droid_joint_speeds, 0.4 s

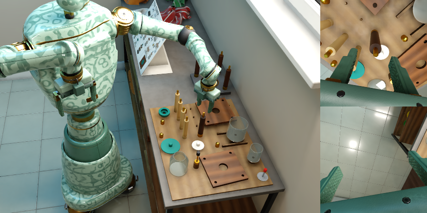R joints 133 37 -102 97 -101 122 -164, 431 -181 489, 0 0 -100, 0 100 0, 110. L joints 67 57 -62 87 112 -114 -19, 495 389 203, 0 1 -100, 99 13 0, 53. Torso joints 400. Base. Camera 1249 -489 1314, -55 45 -70, 61 79 3

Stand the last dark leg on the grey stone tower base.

[0.00, 0.00, 0.00, 0.00, 0.00, 0.00, 0.00, 0.00, 0.00, -0.04, -0.01, -0.03, -0.02, 0.00, 0.00, 0.52, 0.000, 0.000, 0.000, 0.000]
